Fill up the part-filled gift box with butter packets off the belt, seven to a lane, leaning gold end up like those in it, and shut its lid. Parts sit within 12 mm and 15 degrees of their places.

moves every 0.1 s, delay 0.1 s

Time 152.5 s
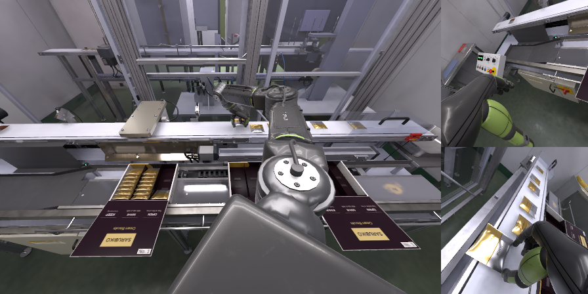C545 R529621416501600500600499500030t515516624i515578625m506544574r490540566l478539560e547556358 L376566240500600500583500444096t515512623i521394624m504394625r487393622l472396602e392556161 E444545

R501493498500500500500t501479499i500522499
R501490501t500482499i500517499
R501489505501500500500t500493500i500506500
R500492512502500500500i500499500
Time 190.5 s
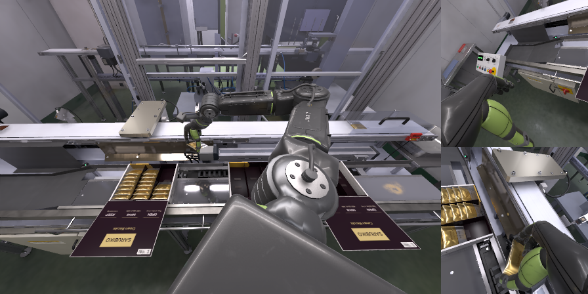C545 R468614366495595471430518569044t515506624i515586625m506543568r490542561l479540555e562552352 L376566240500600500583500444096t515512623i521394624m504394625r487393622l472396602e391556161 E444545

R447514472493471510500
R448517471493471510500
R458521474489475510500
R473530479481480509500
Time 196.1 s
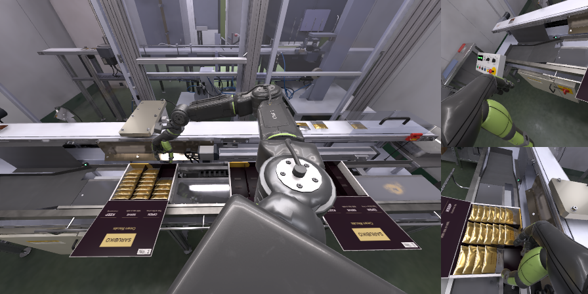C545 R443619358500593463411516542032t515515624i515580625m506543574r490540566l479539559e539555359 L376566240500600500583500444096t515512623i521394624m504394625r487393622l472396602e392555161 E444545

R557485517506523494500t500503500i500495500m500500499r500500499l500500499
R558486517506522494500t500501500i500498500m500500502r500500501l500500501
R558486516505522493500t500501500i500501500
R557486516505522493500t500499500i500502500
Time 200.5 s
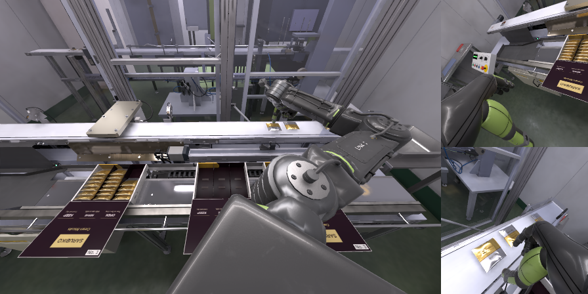C545 R573602403500598519588491547030t515516624i515578625m506544574r490541566l478539559e595559320 L375566240500600500583500444096t515512623i521394624m504394625r487393622l472396602e391556161 E444545

R502511496493515501500
R503520497489523503500
R503527498487528503500
R502528501491525501500
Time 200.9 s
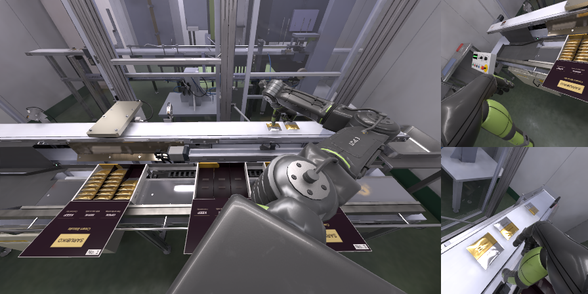C545 R574607402501600509596497528030t515516624i515578625m506544574r490541566l478539559e591559327 L375566240500600500583500444096t515512623i521394624m504394625r487393622l472396602e391556161 E444545

R500524505496518500500
R500513504499509500500
R500503500
hold
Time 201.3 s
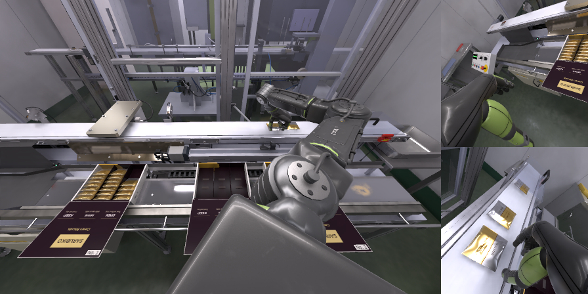C545 R575618403501600500600499501030t515516624i515578625m506543574r490541566l478539559e584557336 L375566240500600500583500444096t515512623i521394624m504394625r487393622l472396602e391556160 E444545

hold
hold
R500499500
R500502500
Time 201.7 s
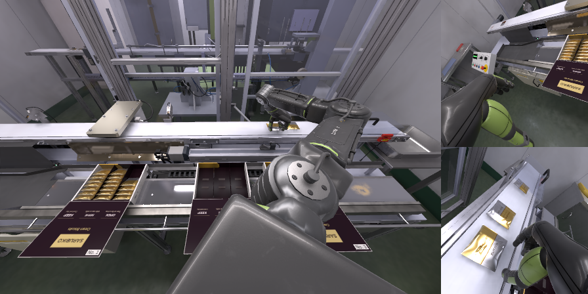C545 R575618403501600500600499501030t515516624i515578625m506543574r490541566l478539559e584557336 L375566240500600500583500444096t515512623i521394624m504394625r487393622l472396602e391556161 E444545

R501507500499500501500
R501508501
R500505502
R499502504
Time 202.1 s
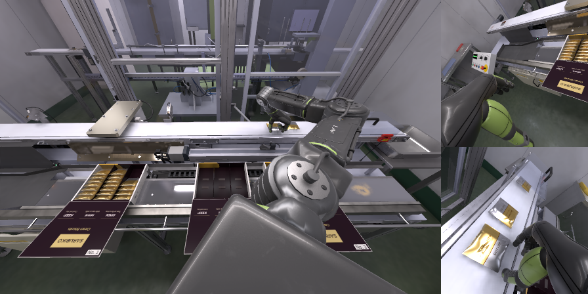C545 R575620403500600499600500501030t515516624i515578625m506543574r490541566l478539559e583557337 L375566240500600500583500444096t515512623i521394624m504394625r487393622l472396602e391556161 E444545

R499500506
R499499510
R499499515
R499499519
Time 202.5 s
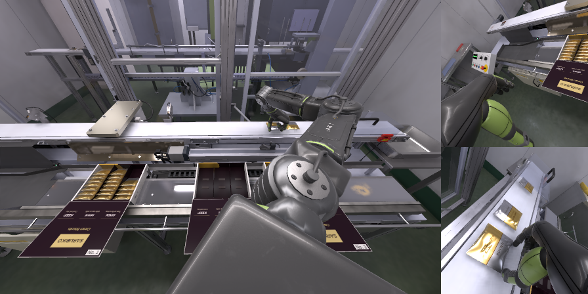C545 R575621407500600499600500501030t515516624i515578625m506543574r490541566l478539559e581557339 L375566240500600500583500444096t515512623i521394624m504394625r487393622l472396602e391556161 E444545

R499499519
R499499517501501500500
R500499511
R500500504
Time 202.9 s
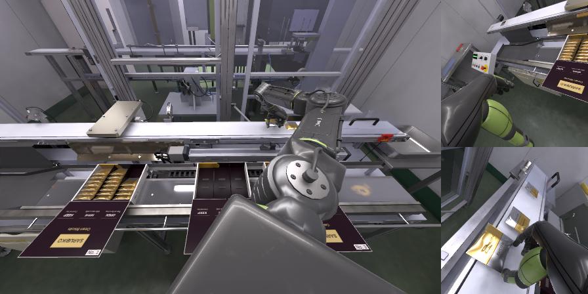C545 R575621414500600499600500500030t515516624i515578625m506544574r490541566l478539559e574555345 L376566240500600500583500444096t515512623i521394624m504394625r487393622l472396602e391556161 E444545

R500502500
Ri501499500
R500503499
hold
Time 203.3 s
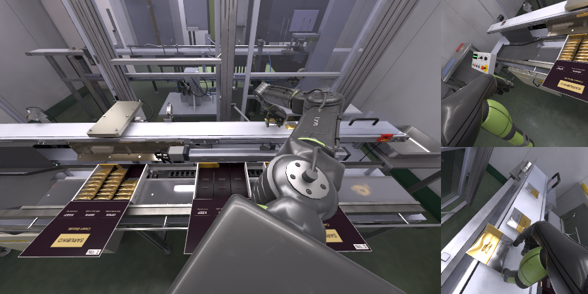C545 R575621416500600500600500500030t515516624i515578625m506543574r490541566l478539559e573555346 L376566240500600500583500444096t515512623i521394624m504394625r487393622l472396602e391556161 E444545

hold
R500498499t500486500i501513500
R500493498t500478500i501521500
R501490501t500482500i500518500
R500489505t500494500i500506500
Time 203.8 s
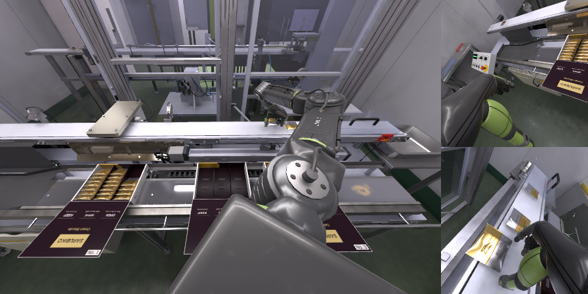C545 R575620416500600500600500500054t515500624i516595626m506543574r490541566l478539559e573555345 L376566240500600500583500444096t515512623i521394624m504394625r487393622l472396602e391556160 E444545

R498492512501500499500i499498500
R499496518t500503500
R499499522501500499500
R499499523502500500500
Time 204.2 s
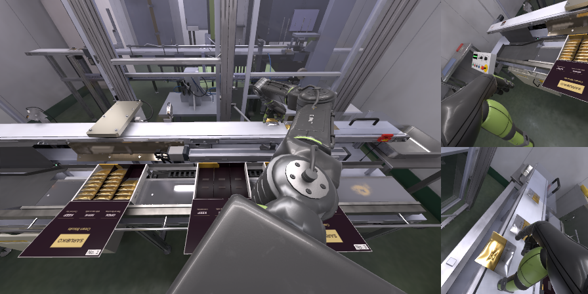C545 R575618422501600501600499500056t515498624i515595626m506543574r490541566l478539559e568554348 L375566240500600500583500444096t515512623i521394624m504394625r487393622l472396602e391556161 E444545

R499499521
R500501517502499499500
R499504511
R500507506
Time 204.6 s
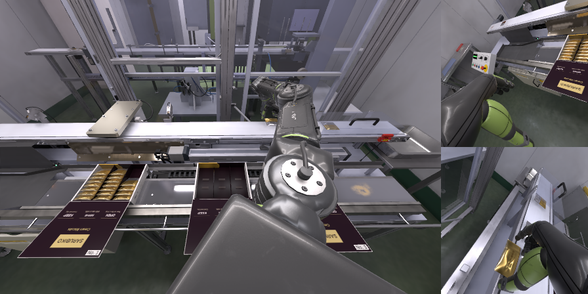C545 R575619431501600503600499500055t515499624i515595626m506543574r490541566l478539559e556554354 L375566240500600500583500444096t515512623i521394624m504394625r487393622l472396602e391556160 E444545

R500508502
R500508499
hold
R500500498
